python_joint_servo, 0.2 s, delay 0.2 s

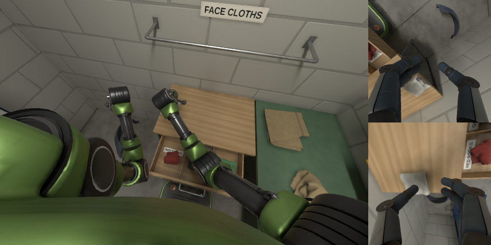R joints -49 30 85 -37 -80 -135, 546 193 985, 17 -1 -98, -98 2 -17, 45, tips 0 -31 145, 12 31 146, -12 30 147. L joints 26 5 125 -18 -83 -161, 470 461 1002, 11 13 -99, 63 76 17, 34, tips 0 26 146, 12 -25 147, -12 -25 147. Torso joints 648. Base. Head 14 60. Camera 98 19 1637, 48 12 -87, 24 -97 0
right.servo_j([-0.864, 0.524, 1.479, -0.649, -1.399, -2.350])
right.gripper.move(0.045)
right.move_thumb(0.000, -0.031, 0.145)
right.move_index(0.012, 0.031, 0.146)
right.move_middle(-0.012, 0.030, 0.147)
left.servo_j([0.454, 0.080, 2.190, -0.322, -1.450, -2.817])
left.gripper.move(0.034)
left.move_thumb(0.000, 0.026, 0.146)
left.move_index(0.012, -0.025, 0.147)
left.move_middle(-0.012, -0.025, 0.147)
torso.move(0.648)
base.move(0.000, 0.000, 0.000)
head.move(0.243, 1.046)

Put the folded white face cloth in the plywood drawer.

right.servo_j([-0.902, 0.667, 1.197, -0.712, -1.255, -2.246])
right.gripper.move(0.044)
left.servo_j([0.455, 0.081, 2.191, -0.323, -1.451, -2.817])
